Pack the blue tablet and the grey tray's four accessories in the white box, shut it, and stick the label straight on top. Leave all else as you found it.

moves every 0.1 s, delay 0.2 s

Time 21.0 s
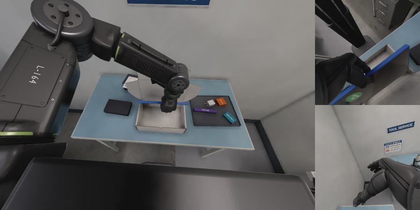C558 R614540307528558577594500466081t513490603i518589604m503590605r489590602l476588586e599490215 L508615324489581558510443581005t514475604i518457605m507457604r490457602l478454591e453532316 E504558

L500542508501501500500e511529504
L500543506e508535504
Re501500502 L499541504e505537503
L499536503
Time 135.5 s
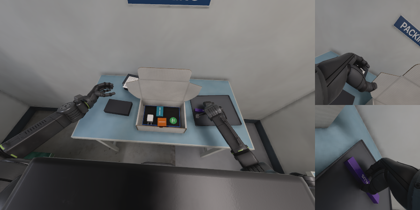C558 R584666343529595505505493600016t513521605i517550606m503550606r489548603l476545592e591616246 L443611345590526534535500406043t512488605i518432605m503432605r490431602l476430592e380584243 E504558

R501489499500498500500r501495498
R500477498500495500500
R494469494500489500500
R487465489500483500500t500524492m501491496r500498499
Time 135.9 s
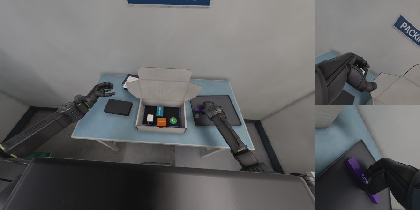C558 R584664343529595505505493600016t513521605i519550606m503550606r489546602l477544592e592615245 L443611345590526534535500406043t512488605i518432605m503432605r490431602l476430592e380584243 E504558

R480468485500479500500
R476473482500477500500
R474476481500476501500
R474477480500475501500
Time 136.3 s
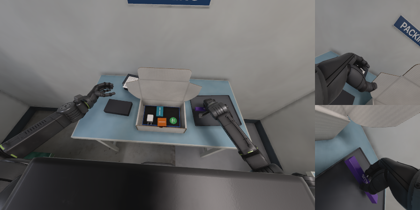C558 R580654340528595510487493599016t513521605i519550606m503550606r489546602l477544592e599611242 L443611345590526534535500406043t512488605i518432605m503432605r490431602l476430592e380584243 E504558

R473478480500475501500
R473479480500475500500
R473479479500475500500
R473479480500475500500
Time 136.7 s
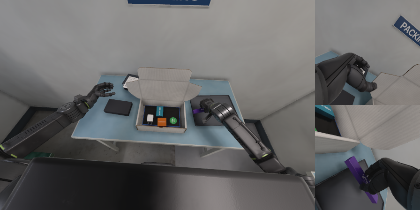C558 R571647335525595518462493592016t513521605i519550606m503550606r489546602l477544592e607605240 L443611345590526534535500406043t512488605i518432605m503432605r490431602l476430592e380584243 E504558

R473480481500475501500
R472482483500475501500
R471485486499475501500
R470489489499475500500
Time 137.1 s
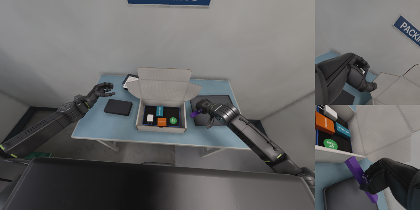C558 R562640329519595524438493578016t513521605i519550606m503550606r489546602l477544592e613599241 L443611345590526534535500406043t512488605i518432605m503432605r490431602l476430592e380584243 E504558

R469494493500475500500
R467498497500475501500
R466502500500475501500
R465505503500475501500t499523492i498486494
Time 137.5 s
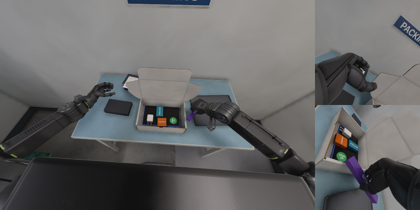C558 R553637326513595528420494559016t513521605i519550606m503550606r489546602l477544592e614596245 L443611345590526534535500406043t512488605i518432605m503432605r490431602l476430592e380584243 E504558

R464507504500475500500
R463508505500475500500
R464509505500476500500
R466508505500477501500
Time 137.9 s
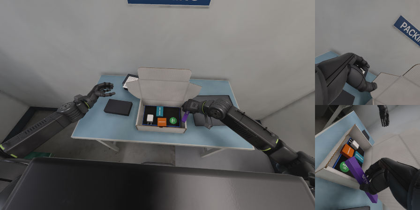C558 R543639327505595530408493538016t512521605i518550606m503549606r489546602l477544592e611597252 L443611345590526534535500406043t512488605i518432605m503432605r490431602l476430592e380584243 E504558

R472507504500480501500
R478505503500484501500
R486503501
hold
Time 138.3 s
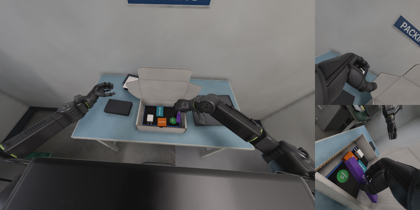C558 R531642329497595530401493512016t512521605i517549605m503549606r489546602l477544592e605600262 L443611345590526534535500406043t512488605i518432605m503432605r490431602l476430592e380584243 E504558

hold
hold
hold
R499508500500499500500
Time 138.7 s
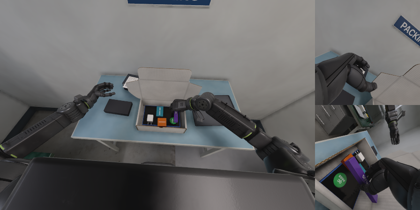C558 R528642330495595529400493506016t512521605i517549605m503549606r489546602l477544592e603601263 L443611345590526534535500406043t512488605i518432605m503432605r490431602l476430592e380584243 E504558

R498519501500497500500
R497531501
R497539501500497500500
R498540500
R499536499
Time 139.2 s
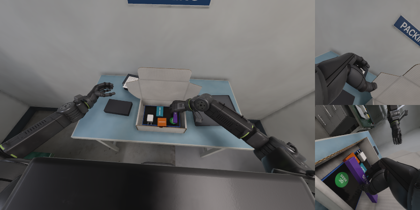C558 R527649330494596529400493503016t512521605i517549605m503549606r489546602l477544592e601603263 L443611345590526534535500406043t512488605i518432605m503432605r490431602l476430592e380584243 E504558

R500529498
R500522498
R500514499
hold
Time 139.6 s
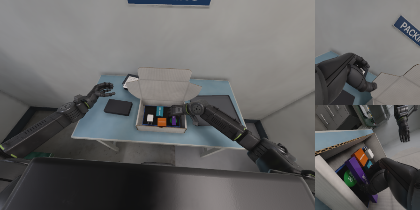C558 R526660330494596529400493502016t512521605i517549605m503549606r489546602l477544592e597606263 L443611345590526534535500406043t512488605i518432605m503432605r490431602l476430592e380584243 E504558

Rt500524492i499487495r501499500
R501501499
hold
hold
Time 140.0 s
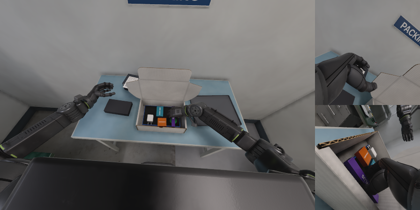C558 R526662331494595529400493502016t512520605i517549605m503549606r489546602l477544592e597606263 L443611345590526534535500406043t512488605i518432605m503432605r490431602l476430592e380584243 E504558

R501497499t500512497i500493498m500495498r500499500 L498500502500499500500
R501493499t500499500i501500500m500499500r500499500 L496501505500498500500
R501483500499501502500i500501500m500501500r500501500l500501500 L494501508500497500500
R501472500498502503500t500499500i500502500m500502500r500502500l500502500 L493501510500496500500
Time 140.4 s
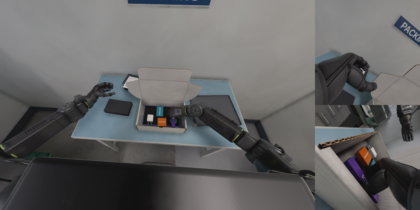C558 R527662330494595529400493502018t512519605i517550606m503550606r489546602l477544592e597606263 L442611345590525535536500407043t512488605i518432605m503432605r490431602l476430592e380584243 E504558

R504457499496505506500t500499500i499502500m500503500r500504500l500503500 L491502512500495500500
R509446499494507508500t500498500i500503500m500503500r500504500l500504500 L490503515500495500500
R519448498491510511500t500494499i500509499m500510499r500511500l500512500 L488504517500494500500
R528457496489512513500t501491500i501514500m500513499r500516500l499518501 L487503518500494500500
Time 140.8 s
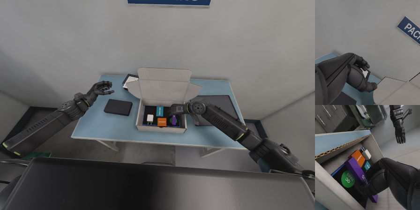C558 R527651330490596526401488507023t512517605i517553606m503553607r489550602l477547592e601603262 L440612349589525539540500408043t512488605i518432605m503432605r490431602l476430592e381585245 E504558

R535468495488514515500i501513500m500513499l499516501 L487503518500493500500
R539475495488515516500t501498500r500510500l500512500 L488503518500493500500e503503512
R540478494488515516500l501507499 L488503517500493500500e502502513
R541479495488515516500 L488503517500494500500e502501513
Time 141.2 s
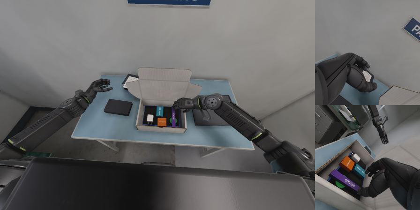C558 R536639329479596517406475522045t512510605i518567606m503567605r489565602l476566593e609598257 L435614356586525545546500411043t512488605i518432605m503432605r490431602l476430592e382587248 E504558

R541480495487515516500 L489502514500495500500e502501511
R542480495487515516500 L491502512500495501500e502501509
R542481494487515516500 L493501509e501500508
R542481494488515516500 L494502507500497500500e501500507
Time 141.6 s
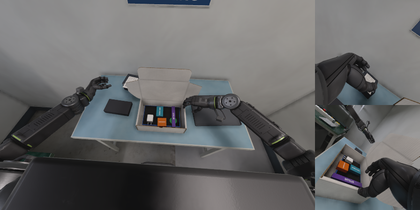C558 R547633327466594510415465539044t513511604i518568606m503568605r489568602l477570592e614594251 L432614361583525549551500414043t512488605i518432605m503432605r490431602l476430592e383587251 E504558

R541481494488515515500 L496500505
R541481494488515515500
R539481496488515516500 L499500501500499500500
R536482498488515516500
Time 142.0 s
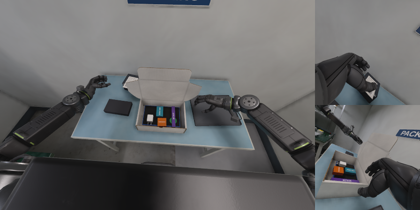C558 R561626325450586504432458559044t513511604i518568606m503568605r489568602l477570592e620587241 L430615364582525552554500416043t512489605i518432605m503432605r490431602l476430592e383587253 E504558

R532484503488515516500
R527486509487515516500
R520489516487515516500
R514491522487515515500
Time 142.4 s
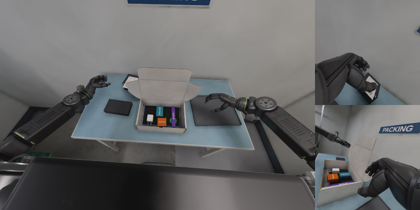C558 R570621325437578503448456573044t513511604i518568606m503568605r489568602l477570592e622585238 L430615364581525552554500416043t512489605i518432605m503432605r490431602l476430592e383587253 E504558

R507494529488515515500
R501495535488515515500
R498497539488515516500
R496497540488515516500e488513527
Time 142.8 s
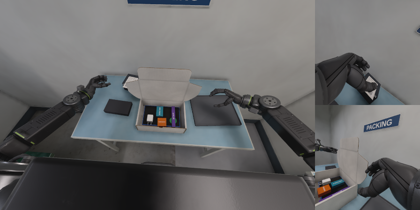C558 R574618333425567503468460586044t513511604i518568606m503568605r489568602l477570592e621586239 L430615364581525552554500416043t512489605i518432605m503432605r490431602l476430592e383587253 E504558

R495498541488515515500e488511528
R494497542488515515500e487509528
R494498542488515515500e486509528 L500499498
R494498542488515515500e486507528
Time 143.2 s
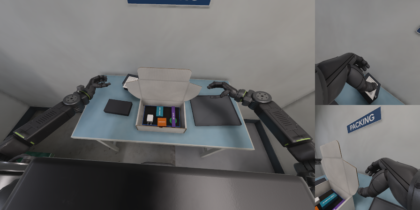C558 R573617348415552509492470595044t513511604i518568606m503568605r489568602l477570592e616591249 L430615364581525552554500416043t512489605i518432605m503432605r490431602l476430592e383587253 E504558

R494498541488516515500
R494497541488516515500
R494497541488516515500
R494498539489515514500
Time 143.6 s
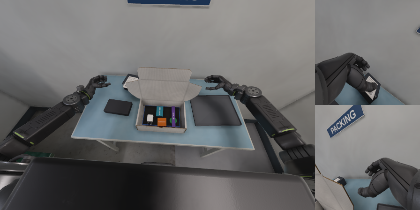C558 R572616360410540516509482598044t513511604i518568606m503568605r489568602l477570592e613593256 L430615364581525552554500416043t512489605i518432605m503432605r490431602l476430592e383587253 E504558

R495498533491512512500
R496498525493510509500
R497499515495506506500
hold
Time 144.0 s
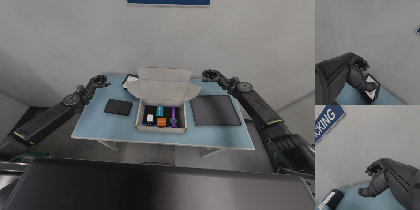C558 R570615372408528525525496597044t513511604i518568606m503568605r489568602l477570592e609594264 L430615363581525552554500416043t512489605i518432605m503432605r490431602l476430592e383587253 E504558

R499499502
hold
hold
hold
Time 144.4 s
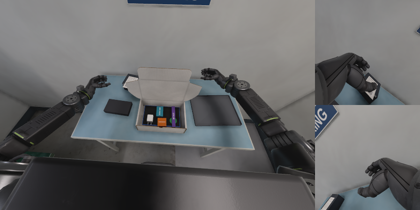C558 R569615375408526528529500596044t513511604i518568606m503568605r489568602l477570592e607594267 L430615363581525552554500416043t512489605i518432605m503432605r490431602l476430592e383587253 E504558

hold
hold
R499499498
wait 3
B499500499
B492503489
B481507472
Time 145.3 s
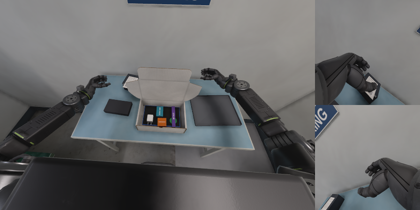C558 R569615375408526528529500596044t513511604i518568606m503568605r489568602l477570592e607594266 L430615363581525552554500416043t512489605i518432605m503432605r490431602l476430592e383587253 E504558

B469512456
B463515447
B462515446
B468512454
